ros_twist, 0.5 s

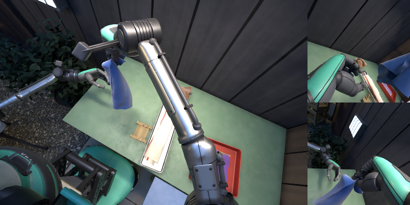R 478 -60 1216, 4 21 -98, 55 81 20, 0, tips 13 41 125, 26 47 125, 5 52 127, -13 47 122, -28 49 109. L 490 59 956, -19 -97 -16, -98 19 1, 23, tips 15 -28 124, 21 -65 125, 4 -66 125, -13 -67 121, -28 -68 109. Base. Camera 238 -305 1560, 41 15 -90, 45 -89 5

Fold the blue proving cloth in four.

right_twist: {linear: {x: 0.002, y: 0.004, z: 0.004}, angular: {x: 0.01, y: 0.00, z: 0.63}}
right_gripper: {position: 0.000}
right_thumb: {thumb_x: 0.000, thumb_y: 0.000, thumb_z: 0.000}
right_index: {index_x: 0.000, index_y: 0.000, index_z: 0.000}
right_middle: {middle_x: 0.000, middle_y: 0.000, middle_z: 0.000}
right_ring: {ring_x: 0.000, ring_y: 0.000, ring_z: 0.000}
right_little: {little_x: 0.000, little_y: 0.000, little_z: 0.000}
left_twist: {linear: {x: 0.010, y: -0.005, z: 0.003}, angular: {x: 0.01, y: 0.00, z: 0.09}}
left_gripper: {position: 0.023}
left_thumb: {thumb_x: 0.000, thumb_y: 0.000, thumb_z: 0.000}
left_index: {index_x: 0.000, index_y: 0.000, index_z: 0.000}
left_middle: {middle_x: 0.000, middle_y: 0.000, middle_z: 0.000}
left_ring: {ring_x: 0.000, ring_y: 0.000, ring_z: 0.000}
left_little: {little_x: 0.000, little_y: 0.000, little_z: 0.000}
cmd_vel: {linear: {x: 0.000, y: 0.000}, angular: {z: 0.000}}
